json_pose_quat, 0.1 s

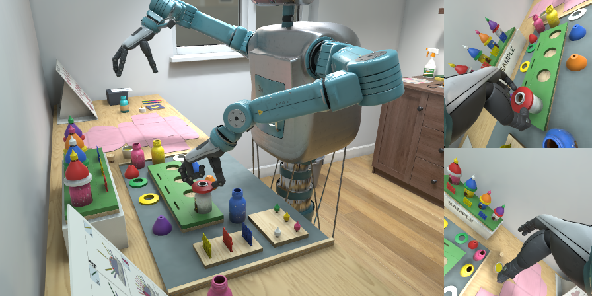R 554 -134 336, 0 0 -100, 100 0 0, 96, tips 15 -12 123, 21 106 124, 4 106 125. L 491 277 103, -1 1 -100, -79 62 1, 31, tips 15 -15 111, 15 -78 112, 7 -45 63. Base. Camera 753 1012 520, -37 -85 -37, -92 40 -1
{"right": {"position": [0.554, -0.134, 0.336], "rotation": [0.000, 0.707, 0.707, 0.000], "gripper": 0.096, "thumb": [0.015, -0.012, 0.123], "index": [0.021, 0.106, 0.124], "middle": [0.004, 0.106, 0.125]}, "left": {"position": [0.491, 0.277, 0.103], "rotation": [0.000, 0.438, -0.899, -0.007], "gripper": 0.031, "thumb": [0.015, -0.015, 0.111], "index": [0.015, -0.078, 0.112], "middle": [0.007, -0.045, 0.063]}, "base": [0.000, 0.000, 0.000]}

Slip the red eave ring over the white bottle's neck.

{"left": {"position": [0.491, 0.277, 0.098], "gripper": 0.016, "thumb": [0.015, -0.020, 0.111], "index": [0.016, -0.074, 0.111]}}
